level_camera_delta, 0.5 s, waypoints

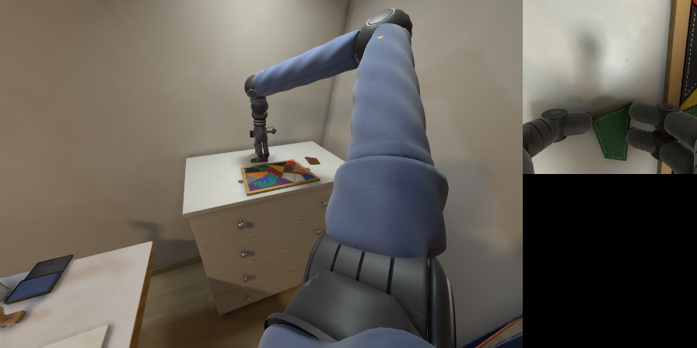R -7 420 832, 0 100 -2, 25 -2 -97, 38, tips 0 -30 159, 15 30 160, -15 30 160. Base. Head -51 32. Camera 432, 0 53 85, 100 0 0

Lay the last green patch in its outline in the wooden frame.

R536471458500546500485t500505498i500496498m500496498 B500500500
